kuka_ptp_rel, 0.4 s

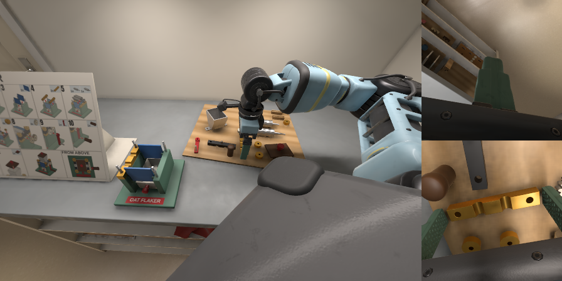R joints 126 82 -91 129 -86 93 5, 379 -377 30, 0 0 -100, 66 -75 0, 110. L joints 164 69 -96 113 120 -115 35, 374 362 248, 0 0 -100, 26 97 0, 0. Torso joints 361. Base. Head -42 44. Camera 191 -55 386, 54 -48 -69, -67 -75 0

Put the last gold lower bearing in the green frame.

R: PTP_REL {A1 -0.81, A2 0.09, A3 -0.40, A4 0.05, A5 -0.81, A6 -0.84, A7 -0.09}
L: GRIP(0.2)
